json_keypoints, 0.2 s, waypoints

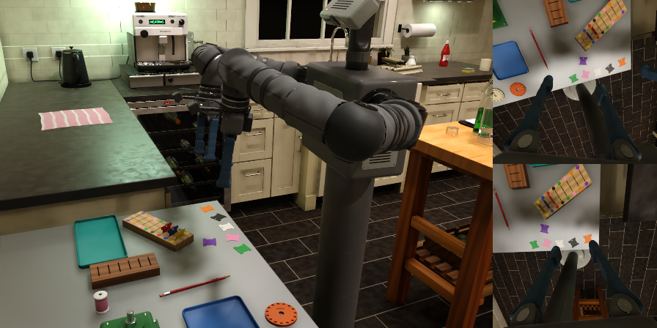R 438 -89 1058, 13 9 -99, 20 -98 -6, 60. L 434 138 1090, 9 -13 -99, -30 -95 10, 92. Camera 681 1078 1493, -28 -89 -37, -96 30 2
{"right": {"points": [422.5, -98.8, 1176.7, 430.3, -49.2, 1060.5, 446.2, -127.9, 1055.8]}, "left": {"points": [423.1, 153.3, 1208.7, 417.1, 84.5, 1095.7, 451.1, 190.6, 1084.8]}}

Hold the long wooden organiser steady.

{"right": {"points": [446.2, -64.7, 1139.3, 468.1, -24.8, 1026.4, 482.5, -62.5, 1023.1]}, "left": {"points": [452.0, 141.1, 1153.6, 442.9, 65.3, 1045.4, 502.2, 159.4, 1032.4]}}
